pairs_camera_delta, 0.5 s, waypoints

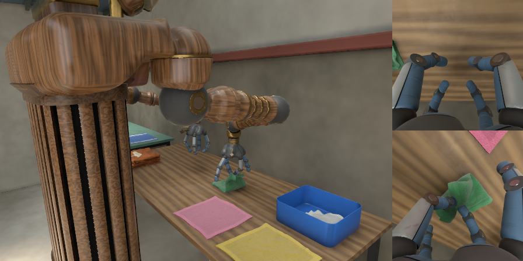R 204 241 1442, 2 97 24, -54 -19 82, 3, tips 0 -13 175, 115 0 177, 2 10 173, -115 0 177. L 6 130 1717, 4 98 21, -98 -1 22, 70, tips 0 45 179, 45 0 179, 0 -45 179, -45 0 179. Base. Camera 649, -4 -98 -22

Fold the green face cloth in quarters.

R: position x=-28 y=+7 z=+48 rotation rx=-6.1 ry=+1.4 rz=-3.8 grip=-3 thumb thumb_x=+0 thumb_y=+13 thumb_z=-8 index index_x=+1 index_y=+0 index_z=+0 middle middle_x=-2 middle_y=-17 middle_z=-11 ring ring_x=-1 ring_y=+0 ring_z=+0 | L: position x=+0 y=+0 z=+0 grip=+1 thumb thumb_x=+0 thumb_y=+0 thumb_z=+0 index index_x=+0 index_y=+0 index_z=+0 middle middle_x=+0 middle_y=+0 middle_z=+0 ring ring_x=+0 ring_y=+0 ring_z=+0 | base forward=+0 left=+0 turn_left=+0.0
